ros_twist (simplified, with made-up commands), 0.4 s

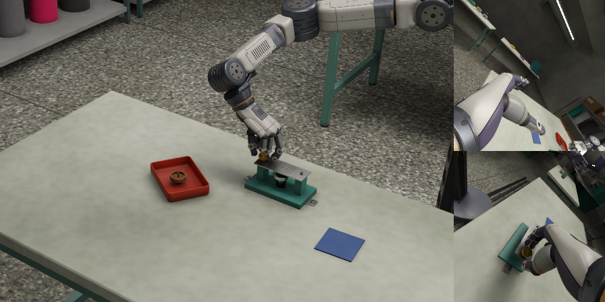R 388 -587 90, 0 0 -100, 26 97 0, 33, tips 15 23 125, 24 71 125, 6 71 125, -10 40 66, -22 39 59. L 633 83 284, -8 -100 0, -99 8 -7, 96, tips 15 12 123, 21 -106 124, 4 -106 125, -13 -107 122, -28 -104 102. Base. Camera 1983 -362 1082, -84 -17 -52, -22 97 4

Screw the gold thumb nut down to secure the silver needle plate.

right_twist: {linear: {x: 0.002, y: 0.003, z: -0.001}, angular: {x: 0.00, y: 0.00, z: 1.13}}
right_gripper: {position: 0.022}
right_thumb: {thumb_x: 0.000, thumb_y: 0.015, thumb_z: 0.000}
right_index: {index_x: 0.002, index_y: -0.015, index_z: 0.000}
right_middle: {middle_x: 0.000, middle_y: -0.014, middle_z: 0.000}
right_ring: {ring_x: 0.000, ring_y: 0.000, ring_z: 0.000}
right_little: {little_x: 0.000, little_y: 0.000, little_z: 0.000}
left_twist: {linear: {x: 0.000, y: 0.000, z: 0.000}, angular: {x: 0.00, y: 0.00, z: 0.00}}
left_gripper: {position: 0.096}
left_thumb: {thumb_x: 0.000, thumb_y: 0.000, thumb_z: 0.000}
left_index: {index_x: 0.000, index_y: 0.000, index_z: 0.000}
left_middle: {middle_x: 0.000, middle_y: 0.000, middle_z: 0.000}
left_ring: {ring_x: 0.000, ring_y: 0.000, ring_z: 0.000}
left_little: {little_x: 0.000, little_y: 0.000, little_z: 0.000}
cmd_vel: {linear: {x: 0.000, y: 0.000}, angular: {z: 0.000}}
